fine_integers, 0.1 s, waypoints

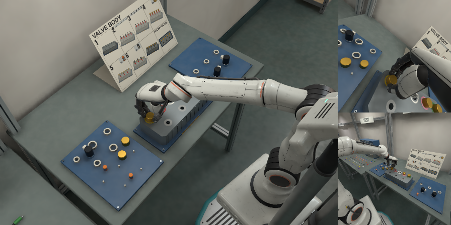R 553 224 98, 2 0 -100, 98 20 2, 27, tips 22 42 177, 35 90 178, 9 89 179, -15 61 79, -31 60 72. Base. Camera -111 679 1224, 45 -38 -81, -64 -77 0
55277,22374,9795,19796,24176,131,2669,2157,4159,17666,3452,8971,17842,891,8944,17876,-1472,6139,7940,-3135,5988,7221,0,0,0

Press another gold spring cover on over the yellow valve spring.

55270,22380,10006,19798,24174,145,3597,2148,3547,17602,3451,9607,17748,894,9667,17762,-1489,6015,8120,-3021,5880,7280,-14,-12,-1
